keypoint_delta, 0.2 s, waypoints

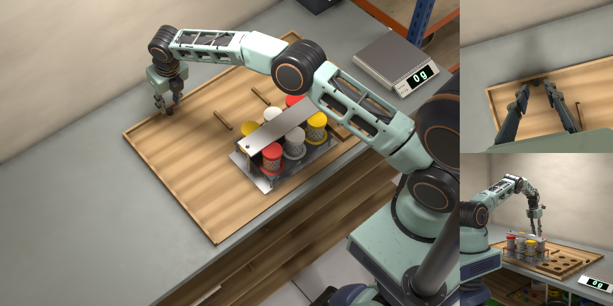R -232 1219 1003, -12 98 17, 79 -1 62, 38. Base. Camera 1286, -4 83 56, 100 5 0

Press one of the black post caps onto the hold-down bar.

R500514500 B500500500
